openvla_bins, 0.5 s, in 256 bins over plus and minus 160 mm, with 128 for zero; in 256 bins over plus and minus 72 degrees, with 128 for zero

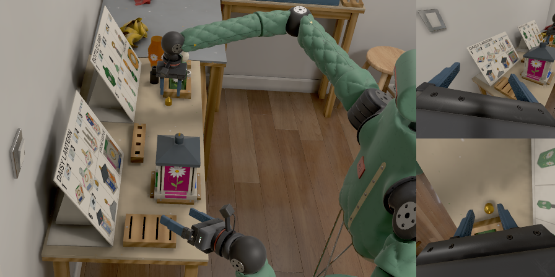R -146 -180 2246, -9 80 59, -100 -9 -2, 52. L -70 197 1463, -78 -36 51, 56 -5 83, 110. Camera 2115, 9 -77 -63

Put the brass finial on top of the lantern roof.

126 124 143 132 124 124 120 128 128 128 128 128 128 255
